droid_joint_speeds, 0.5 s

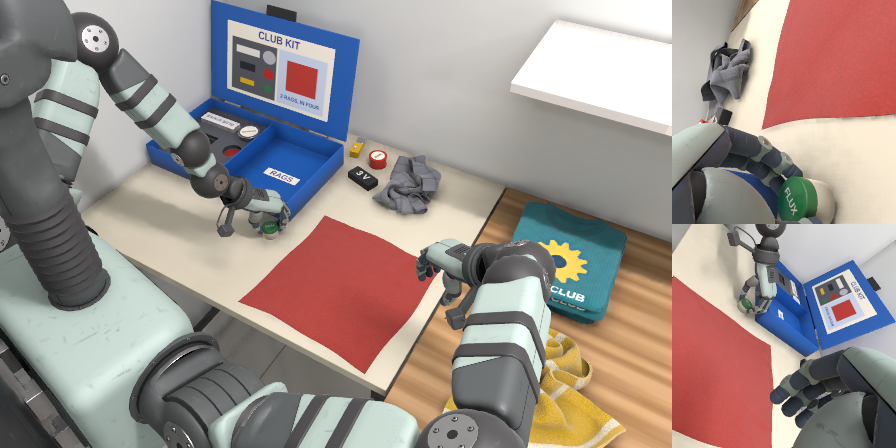R joints 164 59 17 109 22 -47 -95, 440 -249 193, 5 16 -98, 30 94 17, 36, tips 12 15 104, 18 64 105, 3 64 105, -10 64 102. L joints 137 22 19 129 15 26 -39, 466 165 25, 9 14 -99, -89 46 -2, 26, tips 13 -20 104, 20 -59 105, 5 -58 105, -8 -34 51. Torso joints 639. Base. Camera -47 -505 853, 52 49 -70, 67 -74 -1

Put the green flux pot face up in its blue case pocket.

[0.00, 0.00, 0.00, 0.00, 0.00, 0.00, 0.00, 0.55, 0.000, 0.000, 0.000, 0.000, 0.000, 0.000, 0.000, 0.000, 0.000, 0.000, 0.000, 0.000, 0.01, 0.01, -0.01, 0.00, 0.00, 0.00, -0.01, 0.86, 0.000, 0.000, 0.000, 0.000, 0.000, 0.000, 0.000, 0.000, 0.000, 0.000, -0.002, -0.006, 0.000, 0.000, 0.000, 0.000]
